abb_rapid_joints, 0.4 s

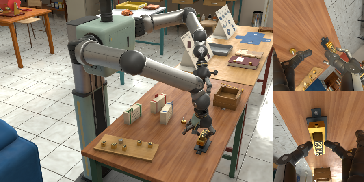R joints 99 17 -125 71 -44 28 -29, 635 -66 882, -2 32 -95, -100 -5 1, 26, tips 0 -23 145, 23 86 141, 0 21 146, -23 86 141. L joints 102 56 -109 117 -47 -4 -68, 558 154 976, 33 -41 -85, 70 -50 52, 28, tips 0 23 145, 23 -101 131, 0 -22 147, -23 -101 131. Torso joints 747. Base. Camera 1003 -1197 1714, -49 75 -46, 85 53 -3
T_ROB_R: MoveAbsJ [98.7,17.0,-125.4,71.4,-43.7,28.5,-29.4], vmax, fine, tool0;
T_ROB_R: g_MoveTo 25.6;
T_ROB_R: Set_thumb [0.0,-22.6,144.7];
T_ROB_R: Set_index [23.0,86.1,141.1];
T_ROB_R: Set_middle [0.0,20.7,146.5];
T_ROB_R: Set_ring [-23.0,86.3,140.6];
T_ROB_L: MoveAbsJ [101.8,55.5,-109.4,116.7,-46.8,-3.6,-68.3], vmax, fine, tool0;
T_ROB_L: g_MoveTo 27.7;
T_ROB_L: Set_thumb [0.0,23.2,144.8];
T_ROB_L: Set_index [23.0,-100.6,131.1];
T_ROB_L: Set_middle [0.0,-22.2,146.6];
T_ROB_L: Set_ring [-23.0,-100.6,131.1];
Set_torso [746.9];
Set_base [0.0,0.0,0.0];

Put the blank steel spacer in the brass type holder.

T_ROB_R: MoveAbsJ [101.7,20.2,-123.1,77.0,-47.1,27.4,-24.1], vmax, fine, tool0;
T_ROB_R: g_MoveTo 27.0;
T_ROB_R: Set_thumb [0.0,-23.4,144.7];
T_ROB_R: Set_index [23.0,102.3,129.4];
T_ROB_R: Set_middle [0.0,21.7,146.5];
T_ROB_R: Set_ring [-23.0,102.6,129.8];
T_ROB_L: MoveAbsJ [101.9,55.6,-109.4,116.8,-46.9,-3.6,-68.3], vmax, fine, tool0;
T_ROB_L: g_MoveTo 28.0;
T_ROB_L: Set_thumb [0.0,23.1,144.9];
T_ROB_L: Set_index [23.0,-103.2,128.5];
T_ROB_L: Set_middle [0.0,-22.9,147.0];
T_ROB_L: Set_ring [-23.0,-103.2,128.5];
Set_base [-0.1,-0.1,0.0];
